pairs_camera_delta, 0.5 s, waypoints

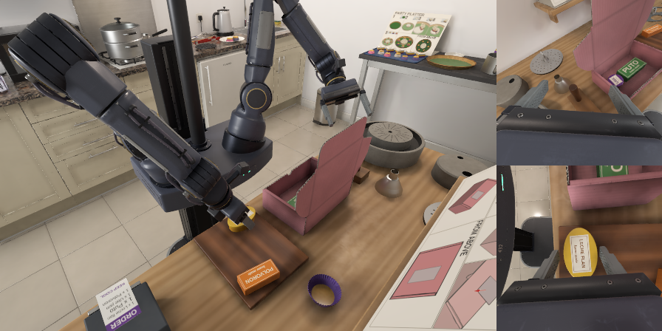R -22 140 728, 35 52 78, 69 43 -59, 72. L 321 -153 839, 20 91 -36, -96 26 12, 110. Base. Camera 586, -3 -80 -60

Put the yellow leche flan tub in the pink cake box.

R: position x=+0 y=+0 z=+0 grip=-25 | L: position x=+1 y=+0 z=+1 rotation rx=-0.1 ry=+0.1 rz=-0.2 | base forward=+0 left=+0 turn_left=+0.0
